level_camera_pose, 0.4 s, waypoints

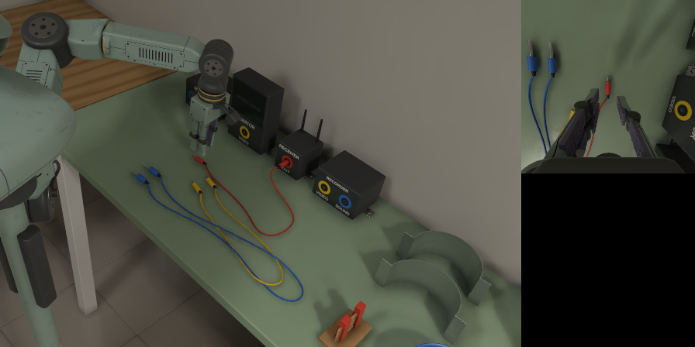R -44 846 1071, -7 100 6, 60 0 80, 30. Base. Camera 915, 8 65 75, 99 -12 0
R489711518493600506560500580030 B500500500

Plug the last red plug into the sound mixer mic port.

R489724518493600506560500580034
